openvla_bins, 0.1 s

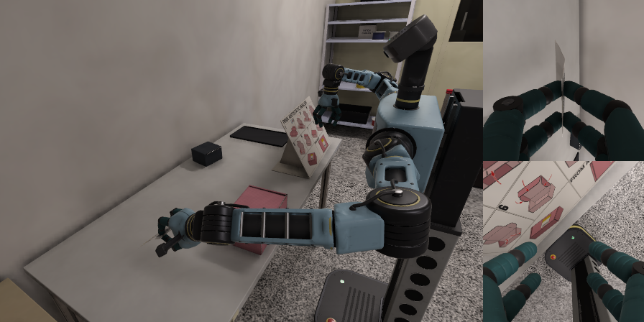R 383 -175 1226, 1 87 48, 97 -13 22, 50, tips 19 -34 131, 19 33 131, -19 33 131, -19 -32 131. L -181 172 675, -63 23 74, -45 -89 -10, 0, tips 19 5 130, 19 -5 130, -19 -6 130, -19 5 130. Base. Camera 1501, -5 -88 -48

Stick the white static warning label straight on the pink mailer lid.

128 128 128 128 128 128 114 128 128 128 128 128 128 128 128 128 128 128 128 128 128 128 128 128 128 0 128 128 128 128 128 128 128 128 128 128 128 128 121 148 131
